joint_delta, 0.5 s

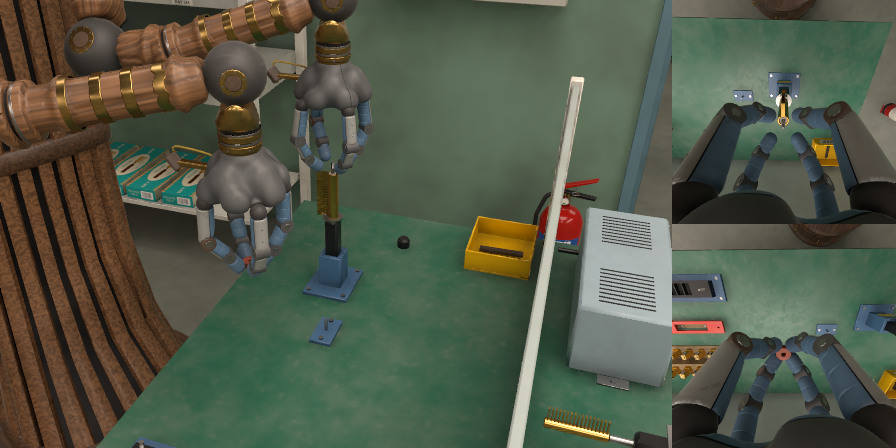R joints 16 40 -64 81 36 -99 -21, 678 7 994, 0 0 -100, 35 94 0, 14, tips 0 -17 177, 17 0 178, 0 17 178, -17 0 178. L joints -58 37 88 111 -39 -108 -62, 572 287 1032, 0 -1 -100, -95 32 0, 38, tips 0 29 179, 29 0 179, 0 -29 178, -29 0 179. Torso joints 598. Camera 1369 -506 1550, -61 61 -50, 71 70 -1

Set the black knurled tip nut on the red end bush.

R365539524499533468615486t498518489i474501483m499477486r528497481 L616497451486500480432502t500500500i500500500m500499500r499500500
